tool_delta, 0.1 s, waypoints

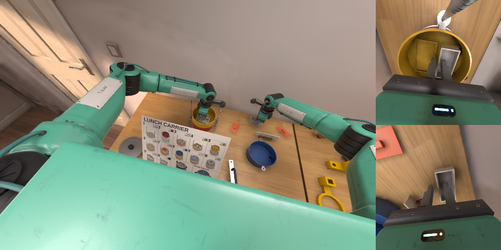R 467 711 479, -1 100 -1, 52 1 86, 26. L 100 651 478, 0 100 0, -37 -1 -93, 13. Base. Camera 738, 0 84 54, 100 0 0

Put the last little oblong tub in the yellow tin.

R500499505500500499500 L500500488500500500500 B500499500
